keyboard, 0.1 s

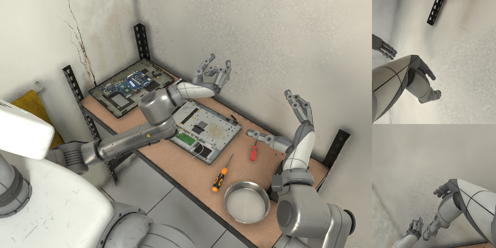R 164 556 486, -50 10 86, 77 -40 50, 104, tips 9 -10 133, 25 112 135, 7 113 135, -11 113 131. L 67 606 743, 47 -44 77, -87 -10 47, 19, tips 15 -26 134, 16 -76 135, 7 -47 80, -11 -43 71. Camera 951, -4 77 64, 100 5 0

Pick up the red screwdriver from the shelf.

L> d32 f38 s30 k10 e2 j4
